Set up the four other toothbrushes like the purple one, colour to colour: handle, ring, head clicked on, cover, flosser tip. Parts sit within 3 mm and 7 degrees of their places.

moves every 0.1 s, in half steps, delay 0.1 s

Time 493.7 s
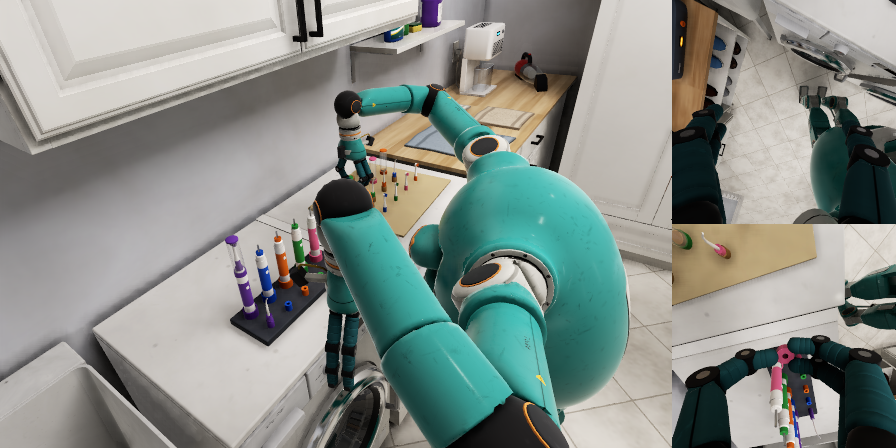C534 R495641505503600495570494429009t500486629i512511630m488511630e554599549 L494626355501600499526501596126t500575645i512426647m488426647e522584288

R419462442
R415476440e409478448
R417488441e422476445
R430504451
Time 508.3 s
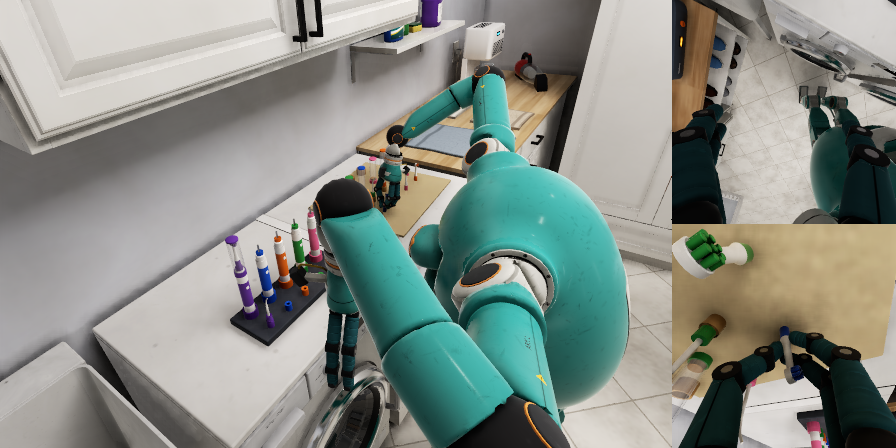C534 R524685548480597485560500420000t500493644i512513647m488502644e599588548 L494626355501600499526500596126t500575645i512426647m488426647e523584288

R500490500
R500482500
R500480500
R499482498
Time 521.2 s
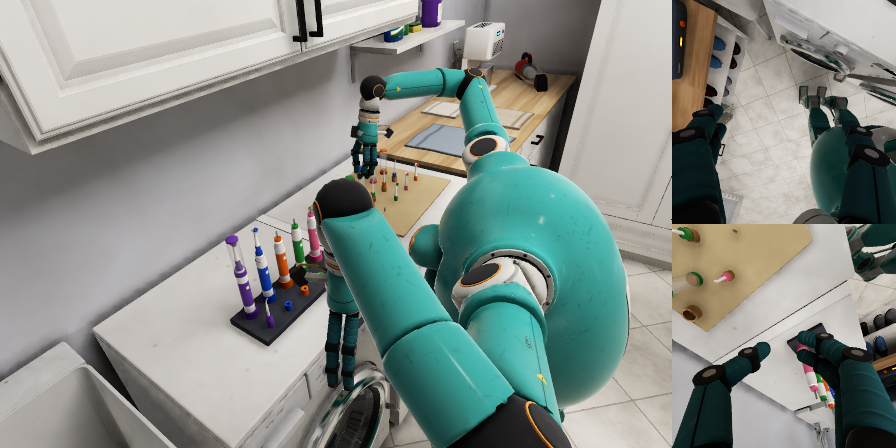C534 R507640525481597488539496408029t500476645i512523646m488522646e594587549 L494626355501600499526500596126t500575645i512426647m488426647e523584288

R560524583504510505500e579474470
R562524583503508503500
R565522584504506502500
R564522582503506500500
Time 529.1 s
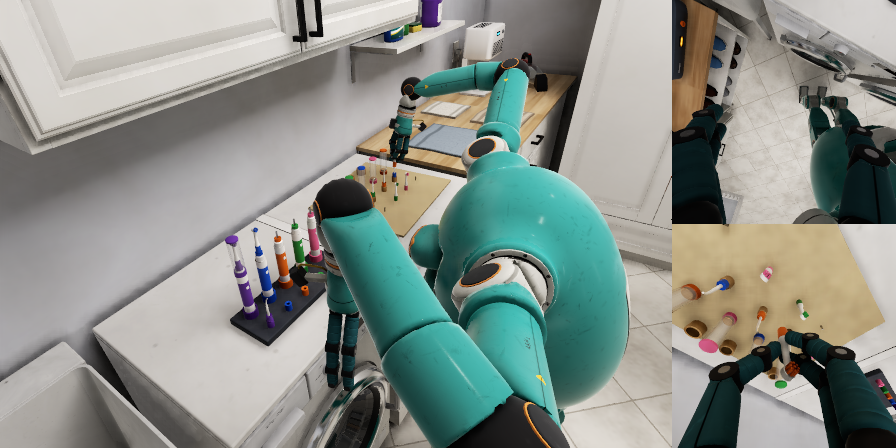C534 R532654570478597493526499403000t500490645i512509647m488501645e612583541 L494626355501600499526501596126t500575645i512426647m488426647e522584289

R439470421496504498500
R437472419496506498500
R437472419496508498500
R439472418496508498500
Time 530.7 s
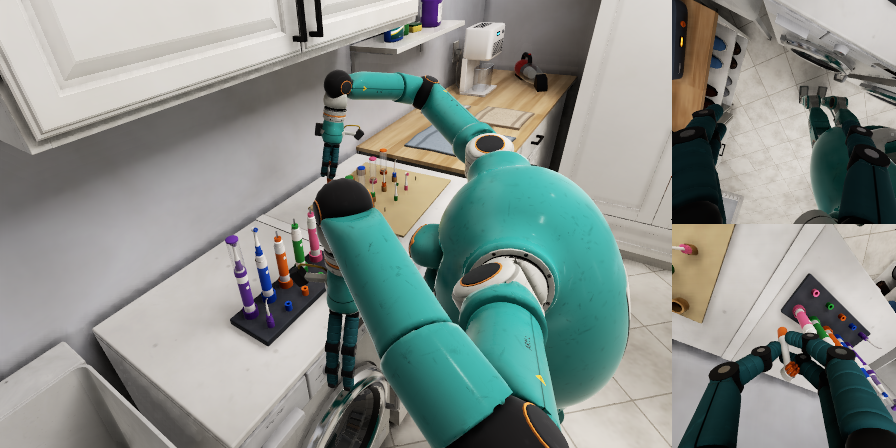C534 R478628498482598491508492401000t500490645i512509647m488501645e549592545 L494626355501600499526501596126t500575645i512426647m488426647e522584288

R439482418
R438486417500502500500
R436488418500502500500
R436492418
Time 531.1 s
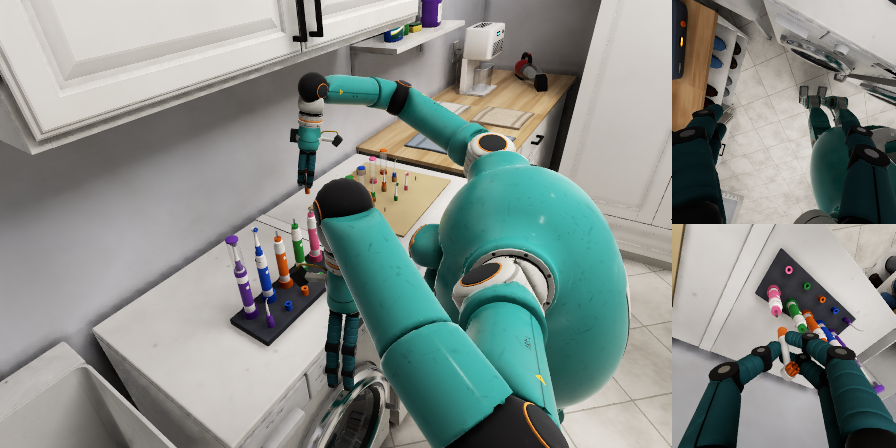C534 R466625482482598491507492401000t500490645i512509647m488501645e534591536 L494626355501600499526501596126t500575645i512426647m488426647e522584288

R438500417t500504499i500492497
R441510421t500506498i500491496m500499499
R451520437t500507497m500498499
R465528454t500507497i500490495
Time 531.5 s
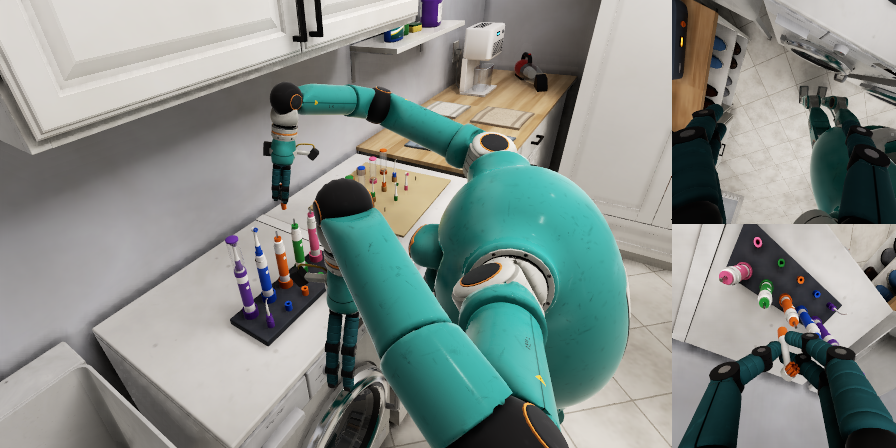C534 R452626463482598491506492401000t500491645i512509647m488501644e516590518 L494626355501600499526501596126t500575645i512426647m488426647e522584288

R480534475t500508497i500489495m500497499
R491536489e495510497
R497524497
R500512500
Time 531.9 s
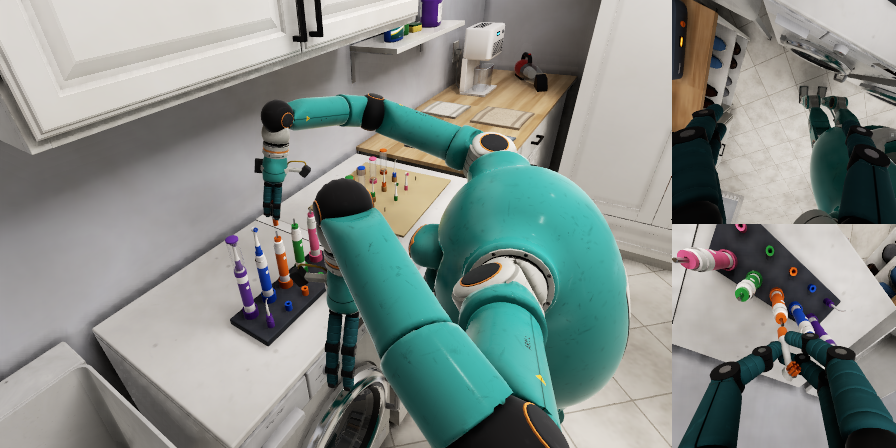C534 R449633459482598491506492401000t500491645i512509647m488500644e513592515 L494626355501600499526501596126t500575645i512426647m488426647e522584288

hold
R500504500
R500504500
hold
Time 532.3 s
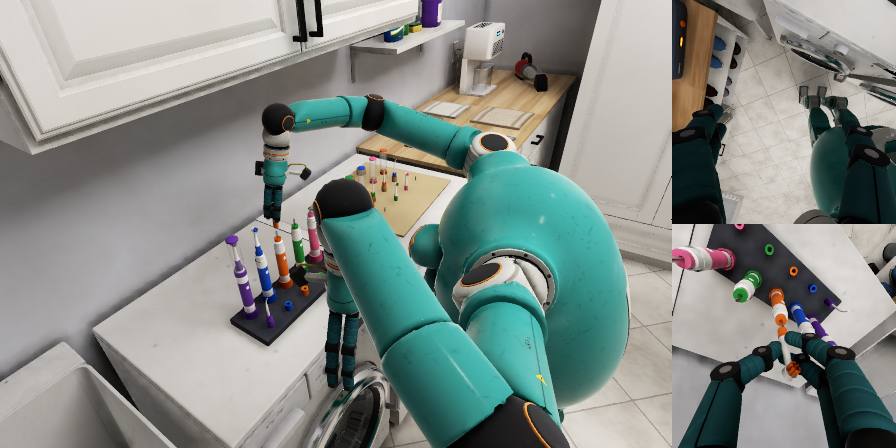C534 R449634459481598491506492401000t500491645i512509647m488500644e513593516 L494626355501600499526500596126t500575645i512426647m488426647e523584288

hold
hold
R500504500497504500500
R499510498497508500500
R497514500497506500500
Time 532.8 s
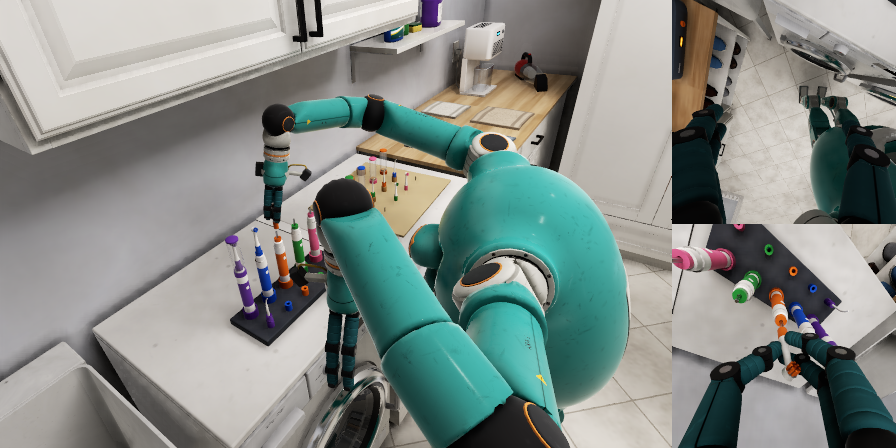C534 R449635459481598490504491401000t500491645i512509647m488500644e514594516 L494626355501600499526500596126t500575645i512426647m488426647e522584288

R499514498
R500514500
R500512500
R500512500
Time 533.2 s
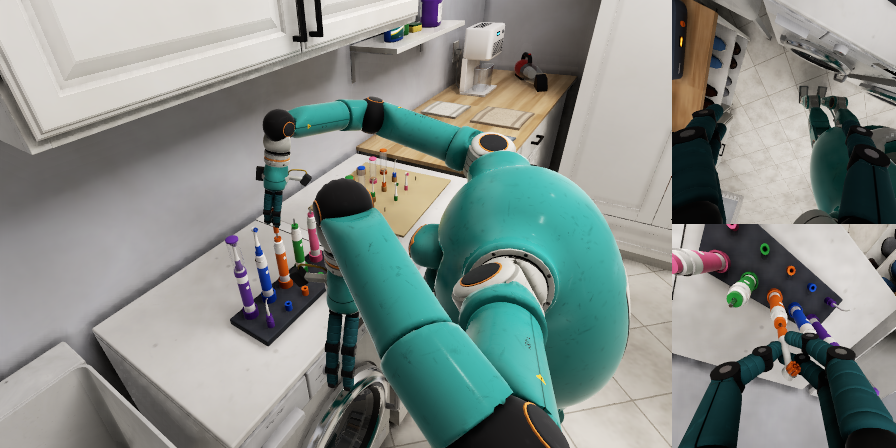C534 R449638459481598490503490401000t500491645i512509647m488500644e514595517 L494626355501600499526500596126t500575645i512426647m488426647e522584288

R500512500
R500510500i500488495
R498508501t500509496i500487494m500497498
Rt500510496m500496498
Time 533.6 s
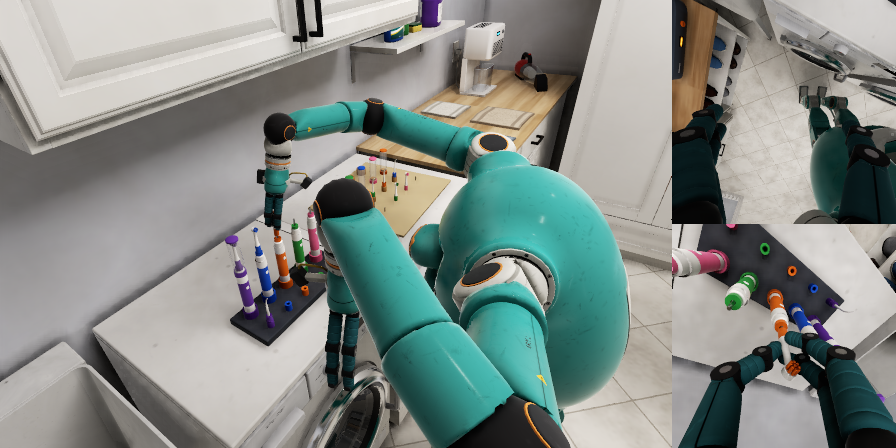C534 R449639459481598490503490401000t500491645i512509647m488500644e514596517 L494626355501600499526500596126t500575645i512426647m488426647e522584288

R500502500
R500502500
R500508500
R500514500
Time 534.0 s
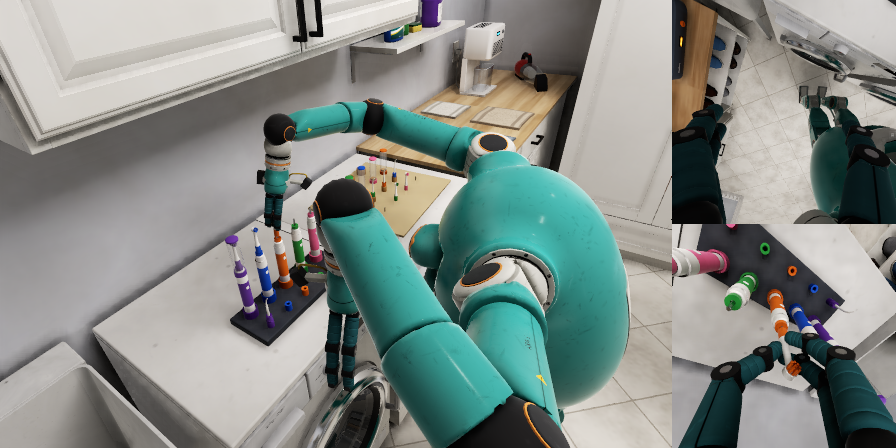C534 R449640459481598489503490401000t500491645i512509647m488500644e514596517 L494626355501600499526500596126t500575645i512426647m488426647e522584288

R500518500
R501522502
R500526503
R498526501
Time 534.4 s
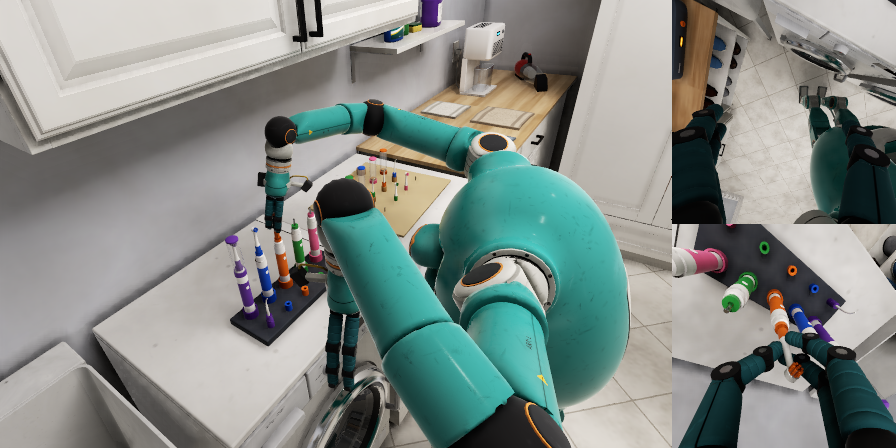C534 R449642459481598489503490401000t500492645i512509647m488500644e514598518 L494626355501600499526500596126t500575645i512426647m488426647e522584288

hold
hold
R500514500t500510495i500488496
R500506500
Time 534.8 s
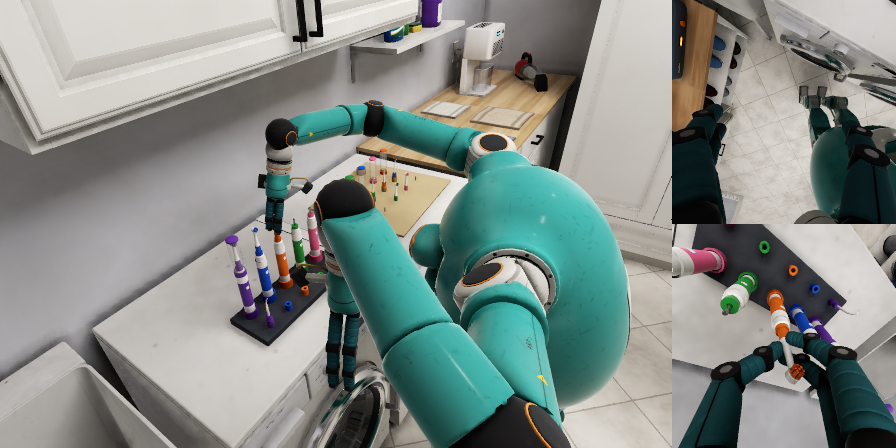C534 R449642459481597489503489401000t500492644i512510646m488500644e514598518 L494626355501600499526500596126t500575645i512426647m488426647e522584288

R500500500
R500496500
hold
R500500500t500508496m500498499
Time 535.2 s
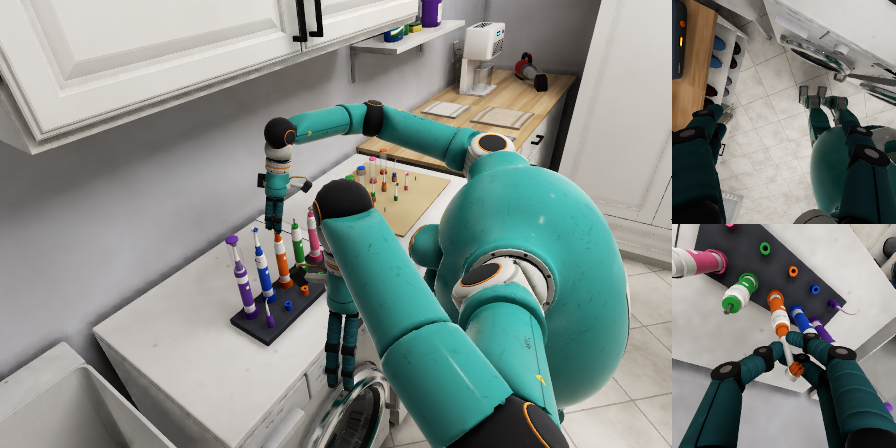C534 R449642459481598489503490401000t500492644i512510647m488500644e513597517 L494626355501600499526500596126t500575645i512426647m488426647e523584288

R500504500t500504498i500492497m500501500
R500506500t500503499m500501501
Rt500504498
Rt500506498m500499500
Rt500508497i500491497m500498499
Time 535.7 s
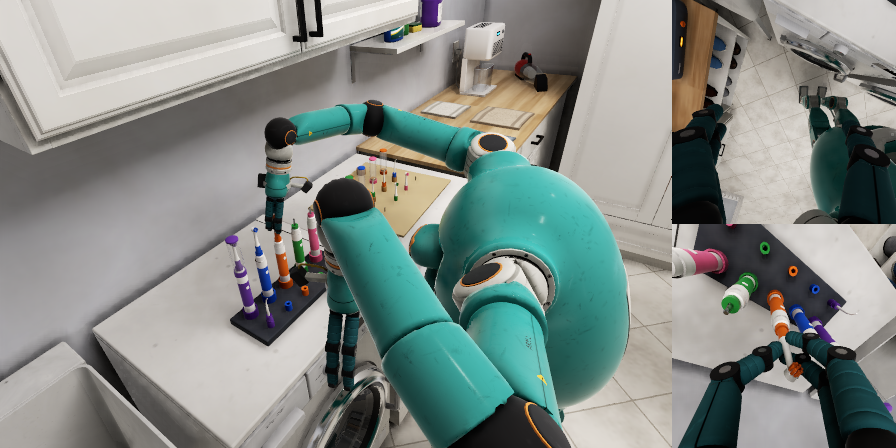C534 R449642459481598489503490401000t500492645i512510647m488501644e514597517 L494626355501600499526500596126t500575645i512426647m488426647e523584288

Rt500509496i500490496m500497498
Rt500510496i500488495m500496498
Rt500510495i500487495m500495498
Rt500508496i500490496m500497498
R498506501t500502499i500497499m500499500
R498508501t500499500i500501500m500501500
R500508500t500498500i500502500m500503500
Rt500497500i500503500m500504500
Rt500496500i500504500m500505500
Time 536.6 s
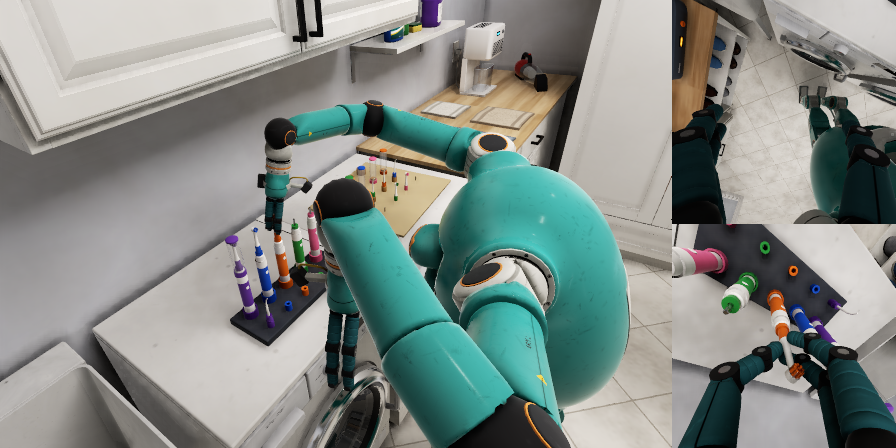C534 R449642459481598489503490401000t500490645i512512647m488501644e513598517 L494626355501600499526500596126t500575645i512426647m488426647e522584288

Rt500486501i500512500m500517502
Rt500486500i500511499m500517502
Rt500491501i500507500m500514502
Rt500498500i500502500
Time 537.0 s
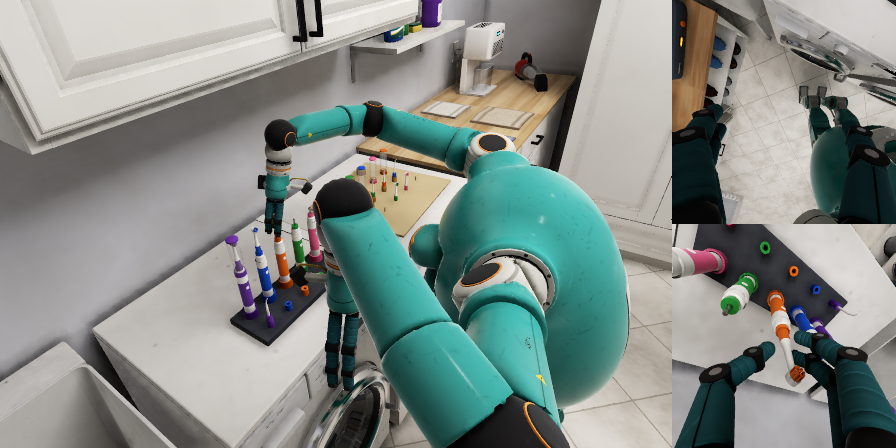C534 R449643459481598490503490401022t500479645i512521647m488515645e513598517 L494626355501600499526500596126t500575645i512426647m488426647e523584288

hold
Rm500502500
hold
R500498500
R500488500
R500472500
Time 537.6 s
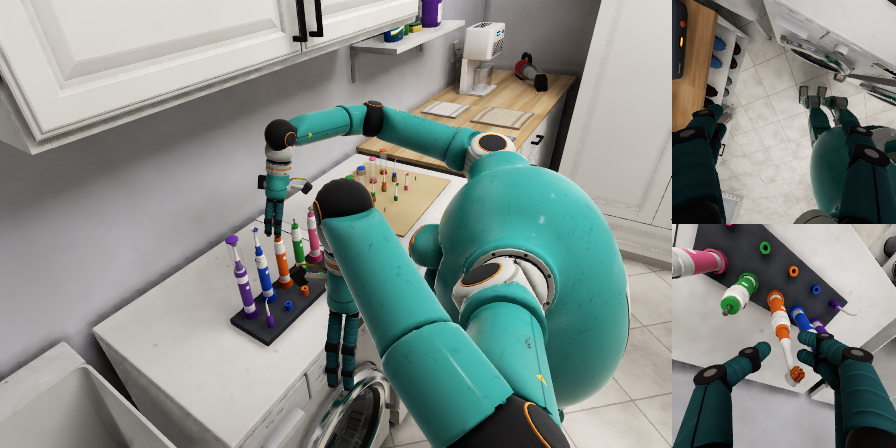C534 R449643459481598490503490401029t500477645i512523647m488522646e513598517 L494626355501600499526500596126t500575645i512426647m488426647e523584288

R500448500
R501430502
R504432505
R508444509
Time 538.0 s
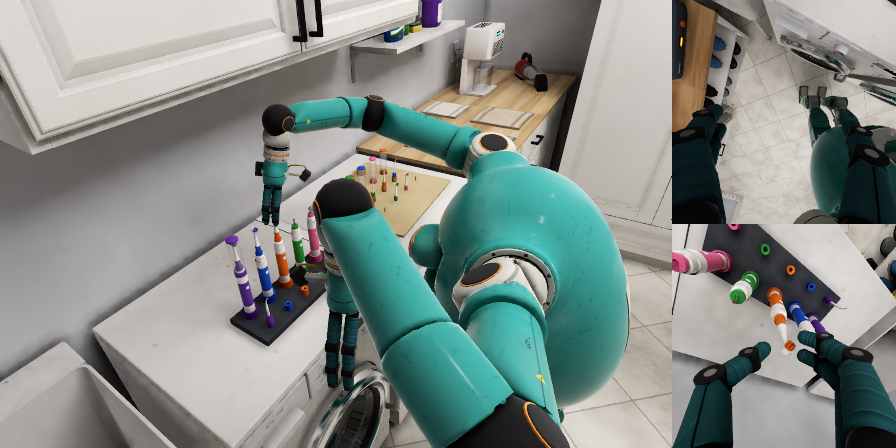C534 R449630459481598490503490401029t500477645i512523647m488522646e514591515 L494626355501600499526500596126t500575645i512426647m488426647e523584288

R520456525
R534470542
R551482559
R562494573500498500500
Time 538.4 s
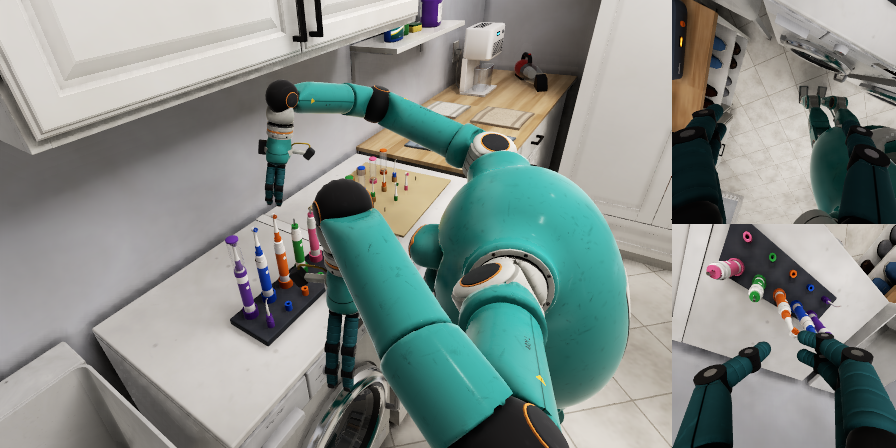C534 R453622465481598490502490401029t500477645i512523647m488522646e518588519 L494626355501600499526500596126t500575645i512426647m488426647e523584288

R567504580
R567512580503498500500
R565518581
R566522578503498500500
